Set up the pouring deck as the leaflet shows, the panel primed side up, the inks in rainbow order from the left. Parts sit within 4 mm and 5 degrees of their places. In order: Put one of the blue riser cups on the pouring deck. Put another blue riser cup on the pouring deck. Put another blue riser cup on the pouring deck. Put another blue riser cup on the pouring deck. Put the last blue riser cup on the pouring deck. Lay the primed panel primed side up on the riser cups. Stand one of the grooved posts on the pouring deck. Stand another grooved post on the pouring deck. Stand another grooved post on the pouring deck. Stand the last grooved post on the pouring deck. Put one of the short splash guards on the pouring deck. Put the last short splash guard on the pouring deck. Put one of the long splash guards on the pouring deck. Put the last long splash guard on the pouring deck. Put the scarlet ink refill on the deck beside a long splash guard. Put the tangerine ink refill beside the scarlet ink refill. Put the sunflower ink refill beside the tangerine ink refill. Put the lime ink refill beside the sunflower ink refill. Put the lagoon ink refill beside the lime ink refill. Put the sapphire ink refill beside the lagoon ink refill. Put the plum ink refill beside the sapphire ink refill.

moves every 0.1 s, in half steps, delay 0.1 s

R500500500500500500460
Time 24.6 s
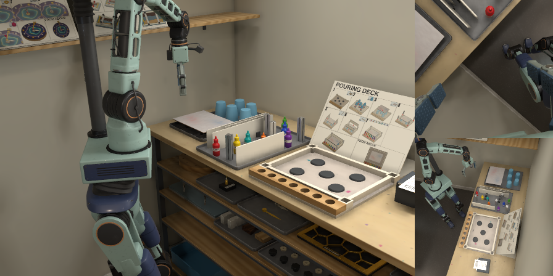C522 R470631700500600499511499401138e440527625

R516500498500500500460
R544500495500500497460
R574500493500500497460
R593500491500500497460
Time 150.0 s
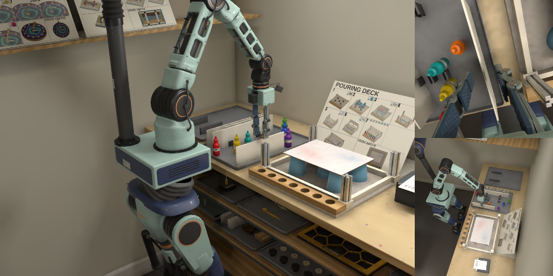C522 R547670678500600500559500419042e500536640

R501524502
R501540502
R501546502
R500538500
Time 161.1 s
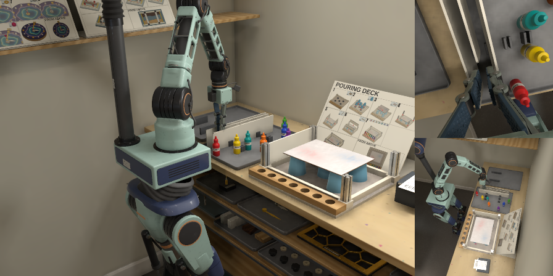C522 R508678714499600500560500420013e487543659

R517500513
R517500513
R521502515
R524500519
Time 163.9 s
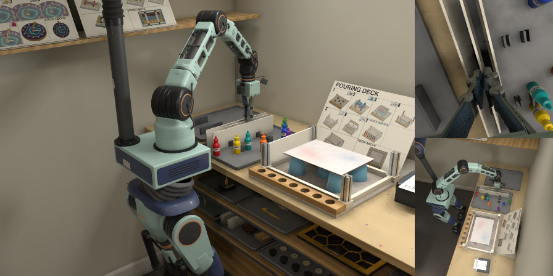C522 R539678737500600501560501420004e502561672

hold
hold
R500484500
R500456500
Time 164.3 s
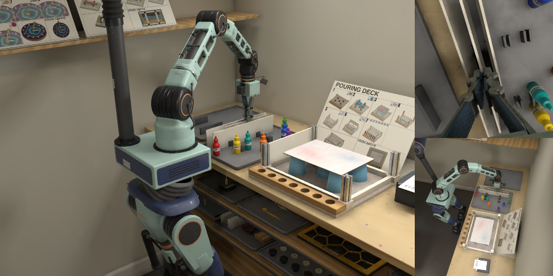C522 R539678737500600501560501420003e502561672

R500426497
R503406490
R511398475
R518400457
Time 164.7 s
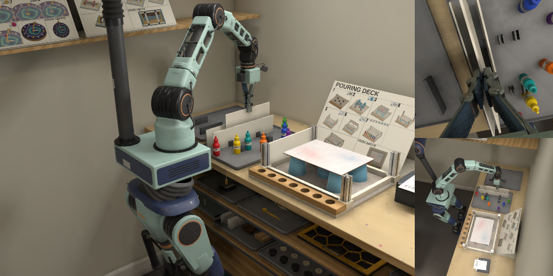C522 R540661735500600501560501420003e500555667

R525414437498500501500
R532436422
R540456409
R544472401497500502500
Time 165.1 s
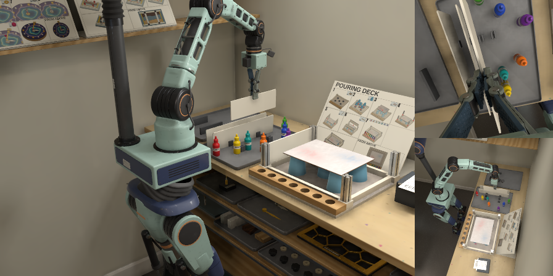C522 R546644721500600501560501420003e498544655

R544484398
R544494398
R544498398
R545500400
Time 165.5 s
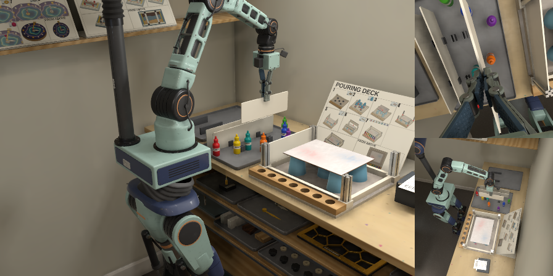C522 R556641698499600500560501420003e499537642

R549500402497500500500
R549500402
R552500402
R555500403498498501500
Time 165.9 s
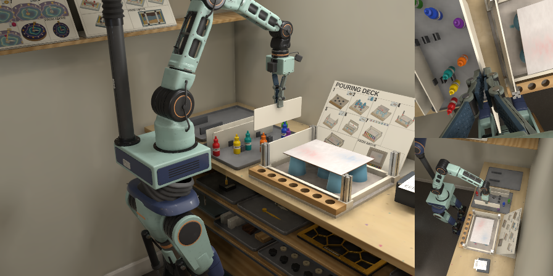C522 R566641677499600500560500420003e500534634

R557500406
R560500406498500501500
R565500405
R565500410497500500500
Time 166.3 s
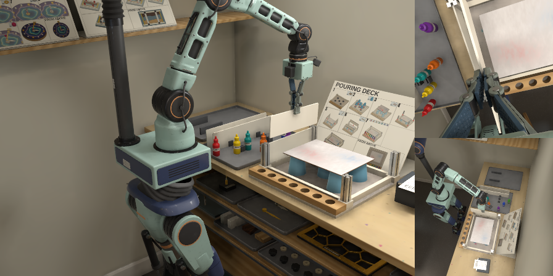C522 R579641656497600499561501421003e505535628

R568500413
R571500411497500500500
R572500415
R572500420
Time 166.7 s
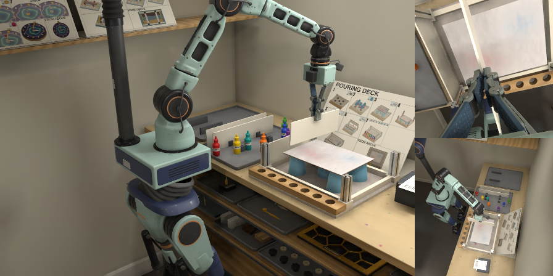C522 R594641636497600498561501421003e514538624

R575500420498498501500e557538486
R575500420
R575502420
R577502419
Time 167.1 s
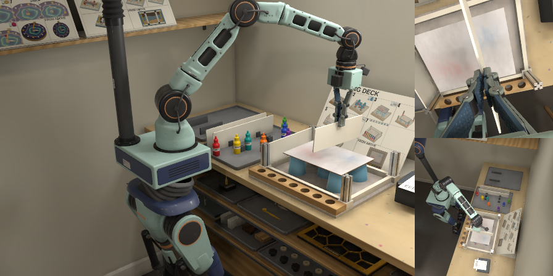C522 R609641621495600498562501421003e527547620

R575504420
R575506420
R563514434499500498500
R545524452
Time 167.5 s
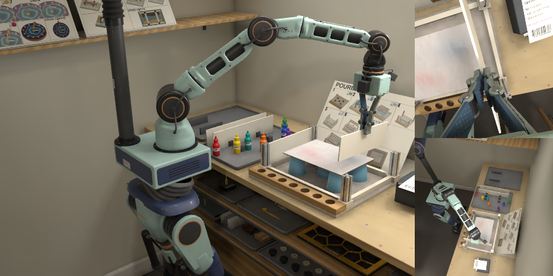C522 R627642601495600498561501421003e541561612

R525522477
R510510493
hold
hold
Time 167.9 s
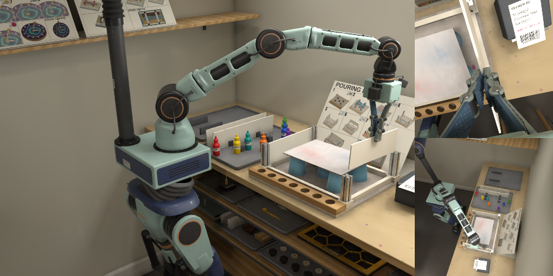C522 R632646597496600497561500421003e547570608

hold
R500502500
R503506500
R503508500
R500510500
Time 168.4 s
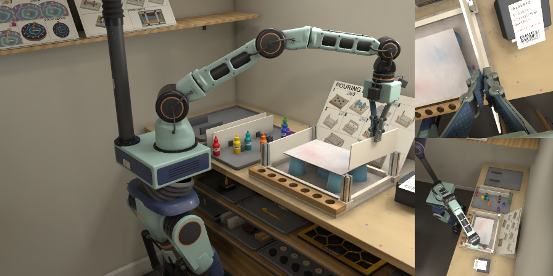C522 R632646597496600497562500421003e547570608

R500510500
R502510499
R502510499
R500510500
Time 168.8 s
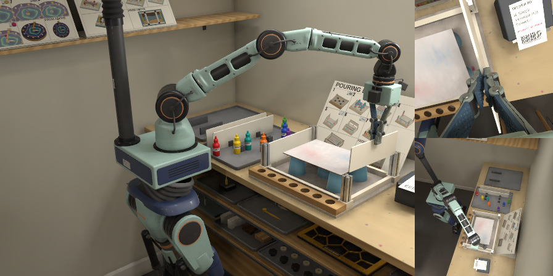C522 R632648597496600497562500421003e548571608

R500510500
R500510500
R500510500
R500508500
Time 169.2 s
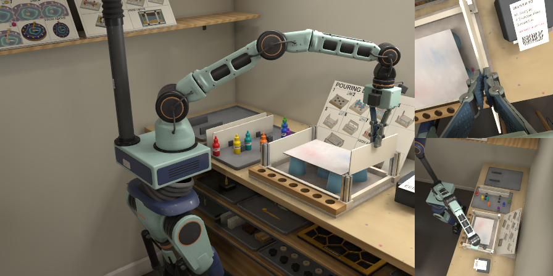C522 R632651596496600497561500421003e548571608

hold
hold
hold
R497516500500500497500
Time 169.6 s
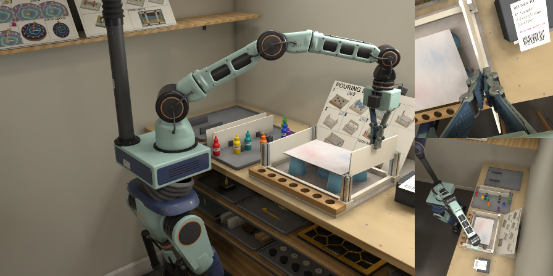C522 R632652596496600497562500421003e548571608

R496534498504500495500
R496544498504500495500
R498544497502500496500
R499548498
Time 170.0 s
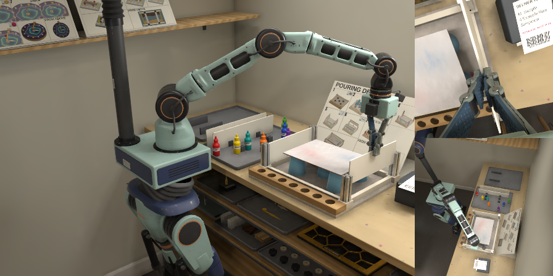C522 R631659596499600499562500421003e547569608

R500546500
R500542500
R500532500
R500518500
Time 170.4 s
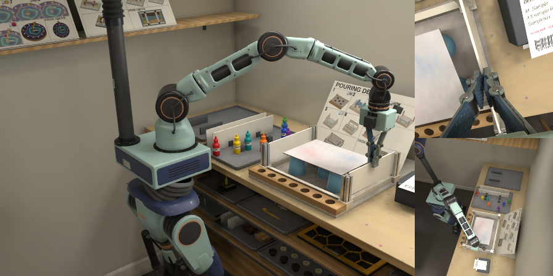C522 R631669596499600499562500421003e548572608

hold
hold
R500500500500500500535
hold
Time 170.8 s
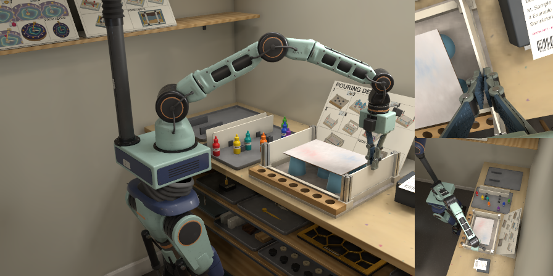C522 R631670596500600499562500421004e549572608

hold
hold
hold
hold
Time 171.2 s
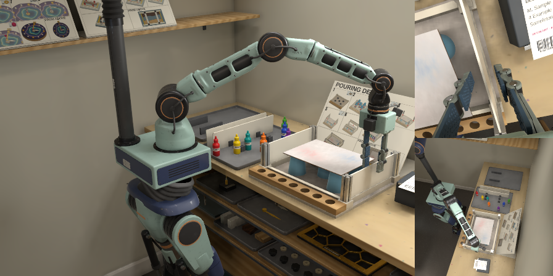C522 R631670596500600500562500421041e549572608

R500496500
R500474500
R495448504
R477438529
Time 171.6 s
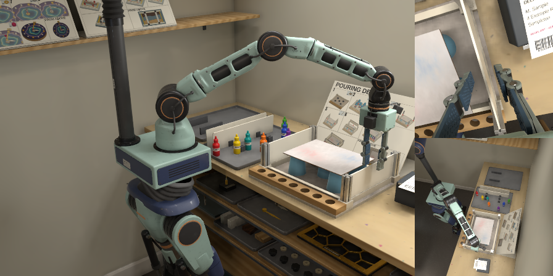C522 R631667596500600500562500421041e548571608

R457448559
R444464579
R437480586
R435490587
